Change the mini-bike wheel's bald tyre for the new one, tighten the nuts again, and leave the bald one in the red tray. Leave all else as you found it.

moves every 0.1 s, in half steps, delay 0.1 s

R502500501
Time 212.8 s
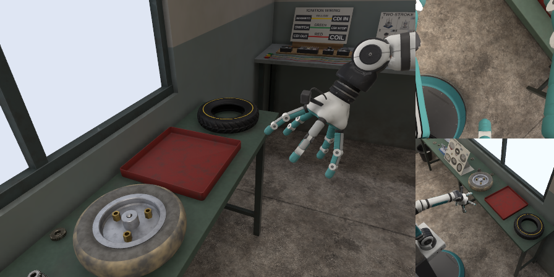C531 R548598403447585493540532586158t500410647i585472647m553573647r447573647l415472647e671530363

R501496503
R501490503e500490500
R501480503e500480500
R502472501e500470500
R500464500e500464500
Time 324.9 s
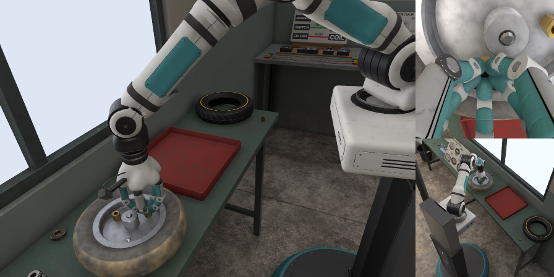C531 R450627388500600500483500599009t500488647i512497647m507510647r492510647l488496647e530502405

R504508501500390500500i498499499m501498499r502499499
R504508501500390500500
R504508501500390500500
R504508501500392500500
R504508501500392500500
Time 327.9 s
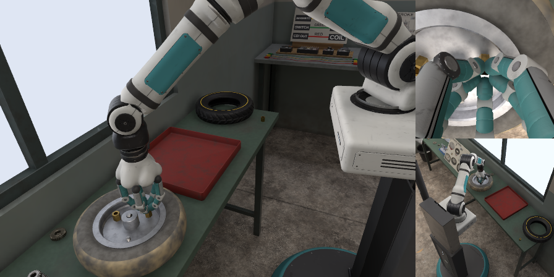C531 R451625388500600500551500414009t500487646i512496647m507510647r493510647l488496647e530501405

R502498501502608501500
R504498501502608501500
R504498501500608500500
R503498503500608500500
R501498503500606500500
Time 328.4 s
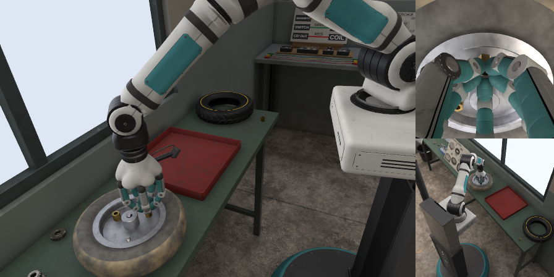C531 R451625388500600501456501410009t500488647i512496647m508510647r492511646l488496647e530501405

R502498501499606502500
R502498501499608502500
R504498501500608500500
R502498501500608500500
R502498501500608500500
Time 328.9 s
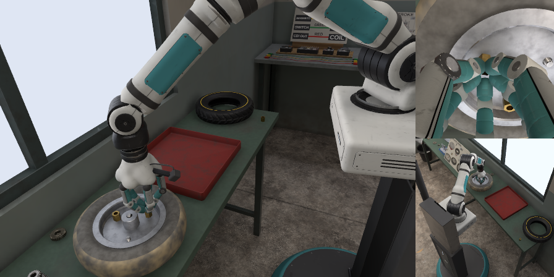C531 R451625388500600500401500488009t500488647i512496647m508510647r492511646l488496647e530501405

R502498501500606500500
R503498503500606500500
R503498503500608500500
R504498501499608502500
R502498501499606502500
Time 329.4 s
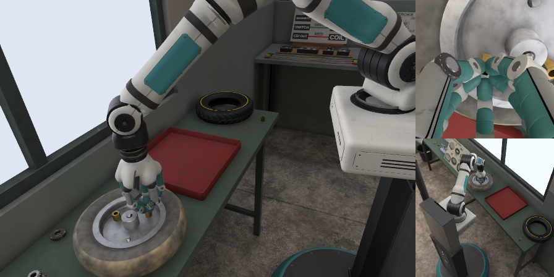C531 R451625388501600500436501577009t500488647i512496647m508510647r492511646l488496647e530501405

R502496501500606500500
R502496501500608500500
R504498501500608500500
R504498501500608500500
R502498501500608500500
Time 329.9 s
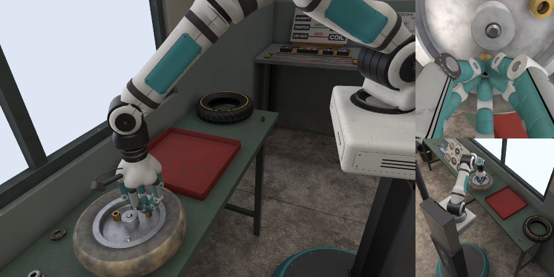C531 R451625388500600500529500596009t500488647i512496647m508510647r492511646l488496647e530501405

R502498501502606501500
R502498501502594501500
R502498501500554500500
R501496503500518500500
R503498503
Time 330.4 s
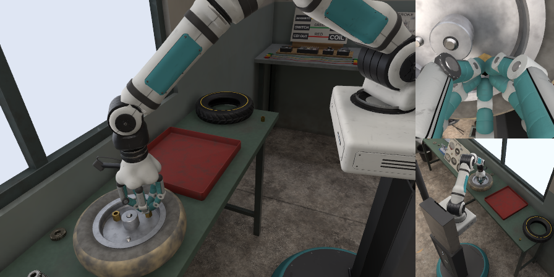C531 R450625388500600500590500543009t500488647i512496647m508510647r492511646l488496647e530501405

R504498501
R504500501
R502508501
R502516501499486502500
R502510501499448502500
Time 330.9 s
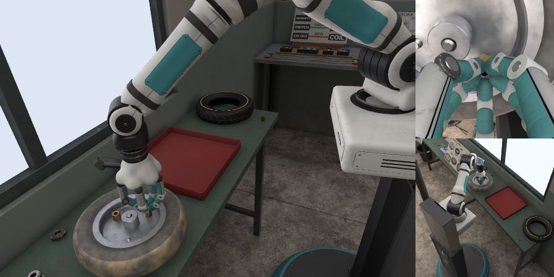C531 R451626388500600500591500542009t500488647i512496647m508510647r492511646l488496647e530501405

R504506501500410500500
R504508501501394498500i499499500r501499500l500500501
R504508501500392500500m499498499
R504506501498392499500
R503508503500390500500r501498500
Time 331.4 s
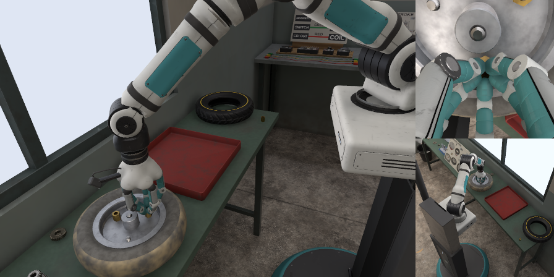C531 R450626388500600500538500592010t500488647i512496647m507511647r492511647l489496646e530502405

R503508503500390500500r502498500
R504508501500392500500
R502508501500392500500i499500499l499501500
R502508501500390500500m499498499
R504508501500390500500
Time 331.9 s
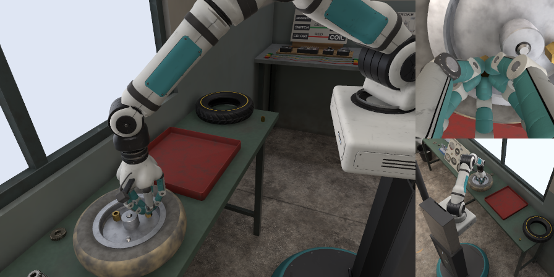C531 R450626388500600500443500583009t500487647i512496647m507510647r492509647l489495647e530502405

R504508501500392500500
R504508501498392499500t500501500l499502501
R504508501499390497500i499501500r503500500
R504508501500390500500l499503501
R504508500500392500500r503501499
